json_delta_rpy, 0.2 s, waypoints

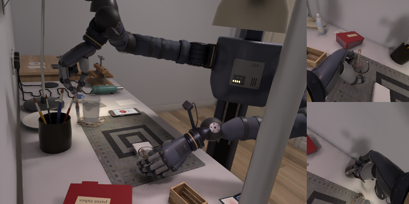R 571 -524 237, -7 2 -100, 69 -72 -6, 0, tips 14 40 124, 24 57 126, 6 52 124, -10 43 56, -22 42 51. L 559 -288 48, -11 -78 -62, -99 15 0, 57, tips 15 -9 124, 21 -80 125, 4 -81 125, -12 -78 121, -27 -77 109. Camera 1129 -154 454, -91 -21 -35, -26 96 11

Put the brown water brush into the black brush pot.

{"right": {"position": {"x": -1.1, "y": -70.8, "z": -2.0}, "rotation": {"roll": -1.1, "pitch": -1.9, "yaw": -1.9}, "thumb": {"thumb_x": 3.1, "thumb_y": 9.8, "thumb_z": -3.0}, "index": {"index_x": -2.3, "index_y": -9.9, "index_z": -3.7}, "middle": {"middle_x": 0.9, "middle_y": -0.5, "middle_z": -0.3}, "ring": {"ring_x": -0.5, "ring_y": -0.5, "ring_z": 0.4}, "little": {"little_x": 0.5, "little_y": 0.0, "little_z": 0.4}}, "left": {"position": {"x": -0.3, "y": -0.3, "z": 0.8}, "rotation": {"roll": 0.6, "pitch": -0.1, "yaw": 0.3}, "grip": 0.44, "thumb": {"thumb_x": -0.2, "thumb_y": -21.3, "thumb_z": -2.1}, "index": {"index_x": -0.5, "index_y": 11.4, "index_z": -1.2}, "middle": {"middle_x": 0.2, "middle_y": 6.3, "middle_z": -1.0}, "ring": {"ring_x": -0.3, "ring_y": 2.5, "ring_z": 0.4}, "little": {"little_x": 0.1, "little_y": 0.4, "little_z": 0.0}}}
